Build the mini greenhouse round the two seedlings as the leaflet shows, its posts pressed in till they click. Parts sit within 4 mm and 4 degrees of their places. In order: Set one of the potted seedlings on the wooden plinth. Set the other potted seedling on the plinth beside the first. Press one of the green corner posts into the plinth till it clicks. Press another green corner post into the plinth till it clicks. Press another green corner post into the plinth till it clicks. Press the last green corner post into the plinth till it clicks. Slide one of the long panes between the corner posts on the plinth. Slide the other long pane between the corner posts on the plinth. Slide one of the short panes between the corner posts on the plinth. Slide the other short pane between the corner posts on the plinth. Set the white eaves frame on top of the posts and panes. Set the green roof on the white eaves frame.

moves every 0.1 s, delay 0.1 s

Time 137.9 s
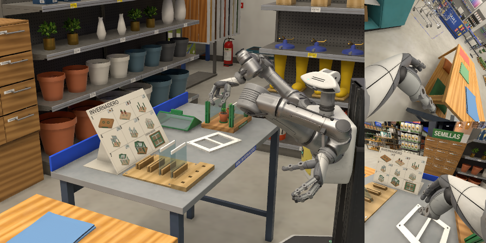C519 R540663790468589467414487550020t516533634i525568636m507569635r489543572e608637878 L591677612407536503487457590104t509510633i525388635m506387635r489387631e567623671

R475502451499500499500e457491458
R476502451
R476503451499500500500
R475503451
R475504452499500500500
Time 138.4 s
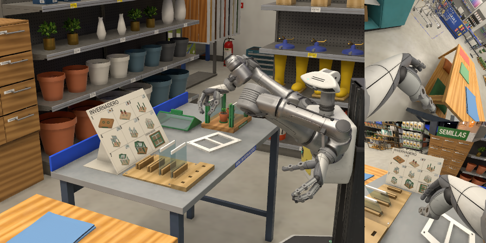C519 R525665760469589466414489550020t516533634i525568636m507569635r489543572e581632849 L591677612407536503487457589104t509510633i525388635m506387635r489387631e567623670

R476505453
R476505453499500500500
R475505453
R475505453498499500500
R475507453
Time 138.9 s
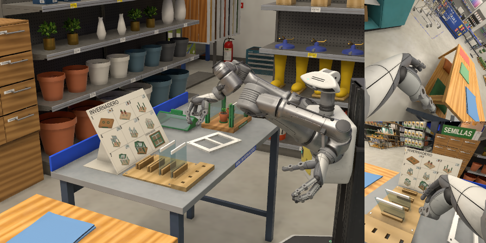C519 R511668733471589465414492549020t516533634i525568636m507569635r489543572e569634822 L591677612407536503487457589104t509510633i525388635m506387635r489387631e567623670

R476510456499500500500
R480512463
R484512472
R490509484
R494505494
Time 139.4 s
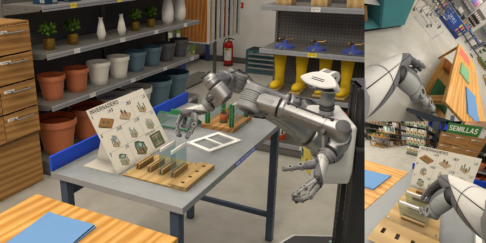C519 R501674715472589465413492550020t516533634i525568636m507569635r489543572e565637804 L591677612407536503487457589104t509510633i525388635m506387635r489387631e567623670

R497502499
hold
R501499501499500500500
hold
R501499502
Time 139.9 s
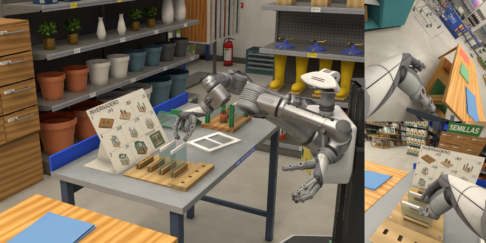C519 R500675714472589464414492550020t516533634i525568636m507569635r489543572e564639802 L591677612407536503487457589104t509510633i525388635m506387635r489387631e567622670

hold
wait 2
R501499502
R501499503
hold
hold
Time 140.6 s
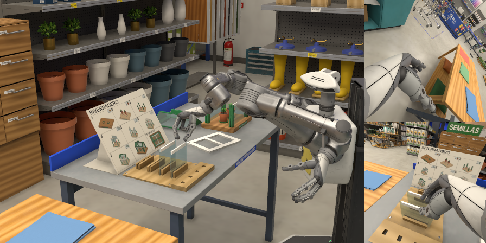C519 R500675715472589464414493550020t516533634i525568636m507569635r489543572e564639802 L591677612407536504487457589104t509510633i525388635m506387635r489387631e567623670

hold
R500502500
R499505499
R497511497
R496515495t500501500i500498500m500499500
R496516494t500504499i500498499
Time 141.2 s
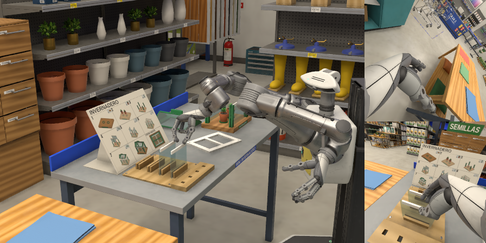C519 R499679713472589464414493550020t516533634i525568636m507569635r489543572e563640802 L591677612407536503487457589104t509510633i525388635m506387635r489387631e567623670

R496514495t502518495i499491497m499492497r500501498
R497509497t500501500i500499500m500498500r500501500
R499505499t500508497i499496499m500496498r500500499
Rt501514495i499493498m500494498r500500497
Rt501515495
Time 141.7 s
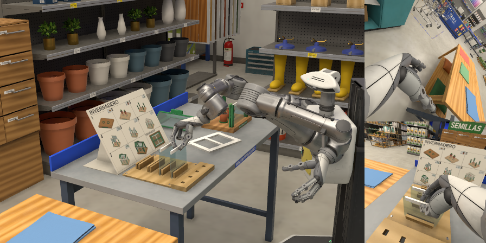C519 R497685711472589464413493550005t517542632i525562634m507563633r489544570e562644799 L591677612407536503487457589104t509510633i525388635m506387635r489387631e567622670

Rt502521491i499490496m499491496r500500497
R500499501t505539476i497479490m499483490r500500497
Rt507546466i496475486m499478486r500500497
R500497502t507545467m500479487r500501497
R501495502t507546467i500473486m501478487r500501497
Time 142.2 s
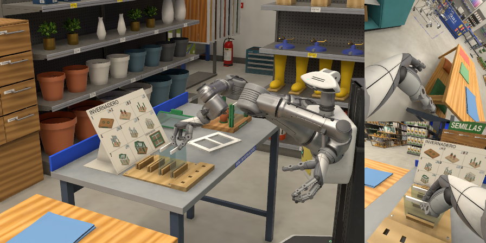C519 R497685711472589464413492549000t518545631i521560633m505560632r489544565e562644799 L591677612407536503487457589104t509510633i525388635m506387635r489387631e567623670

R500488502t507545467r500501497
R500481501t507546466i497474486
R501478502t507546466r500501498
R502480502t507545467m499478486
R502485501t506545467r500501499
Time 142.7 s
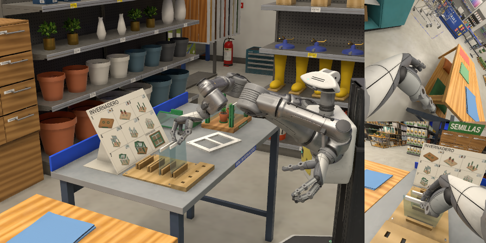C519 R496678711472589464414492550000t518545631i524560634m506560633r489546561e563641798 L591677612407536503487457589104t509510633i525388635m506387635r489387631e567622670

R501491500t506545467
R501495501t506545467
Rt506545467
Rt506545467
Rt506545467
Rt506545467
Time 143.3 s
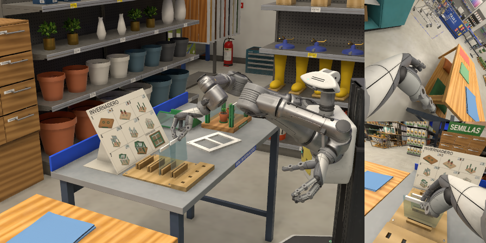C519 R497675711472589464414493550000t518545631i524560634m506560633r489546560e564639798 L591677612407536504487457589104t509510633i525388635m506387635r489387631e567622670

Rt506545467i496473485
R501498501t506545467
R501496501t506545467 L501497501
R501493501t506545468e500496497 L501493501e498496503
R501489501t506545468e499491498 L502489501e498491502
R502485501t506545468e499487498 L502485501e498487501
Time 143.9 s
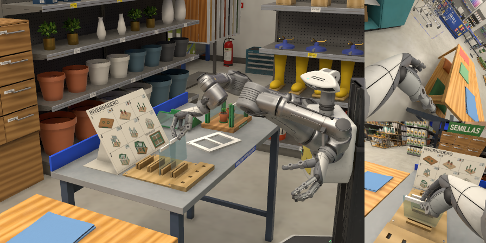C519 R496673711472589464414493550000t518545631i524560634m506560633r489546560e564638798 L591675612407536504487457589104t509510633i525388635m506387635r489387631e567622671

R502482501t505545467m499477485e499484498 L501482501e498485502
R501478501t505545467e499482498 L501478501e498482503
R501475501t505545468e500480497 L501475501e498481505
R501473501t505545468e501479497 L501473501e498480506
R501476501t505545468e500480498 L502476501e498481504
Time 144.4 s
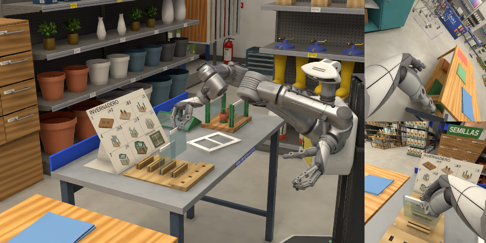C519 R497662711472589464414493550000t518545631i524560634m506560633r489546560e564628798 L591664612407536504487457589104t509510633i525388635m506387635r489387631e567612671

R502479501t505545468e499482498 L502479501e498482502
R502480501t505545468e499482498 L501480501e498482502
R501478501t505545468e499481498 L501479501e498481503
R501477501t505545468e500481498 L501478501e498481503
R502479501t505545468e499482498 L501479501e498482502
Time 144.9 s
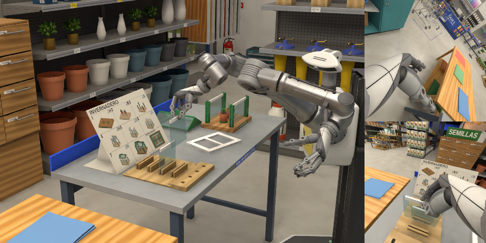C519 R496651711472589464414493550000t518545631i524560634m506560633r489546560e564617798 L591653612407536503487457589104t509510633i525388635m506387635r489387631e567600672

R502479501t505545468e499481498 L501478501e498482502
R501479501t505545468e499481498 L502479501e498482502
R501479502t505545468e499482498 L502480501e498482502
R501478502t505545468e500482498 L501478501e498482503
R501478501t505545468e500481498 L501478501e498482503
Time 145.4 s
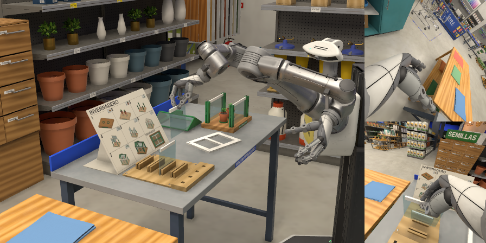C519 R497638711472589464414493550000t518545631i524560634m506560633r489546560e564604798 L591640612407536503487457589104t509510633i525388635m506387635r489387631e567587672

R501479501t505545468e499481498 L501479501e498482502
R502478501t505544468e499481498 L502478501e498481502
R502478501t505544468e499481498 L502478501e498481502
R502478502t505544468e500481498 L502478501e498482503
R501479502t505544468e500482498 L501479501e498483504
